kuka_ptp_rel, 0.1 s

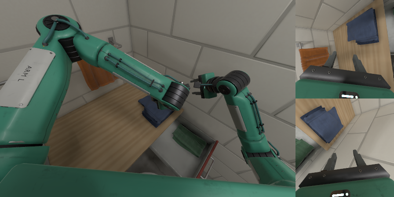R joints 35 35 -17 130 41 -97 -67, 579 -224 1191, 69 24 -68, 64 23 73, 55. L joints 110 6 -105 119 67 -101 41, 504 -12 1187, 69 26 -68, -64 -23 -73, 55. Torso joints 762. Base. Camera 136 3 1553, 68 5 -73, 7 -100 0

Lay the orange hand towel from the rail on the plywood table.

R: PTP_REL {A1 -0.13, A2 0.11, A3 0.17, A4 0.06, A5 0.12, A6 0.08, A7 -0.04}
L: PTP_REL {A1 0.01, A2 -0.16, A3 0.04, A4 -0.08, A5 0.07, A6 -0.08, A7 0.03}
SET_base({forward -0.9, left 1.1, turn_left 3.37})
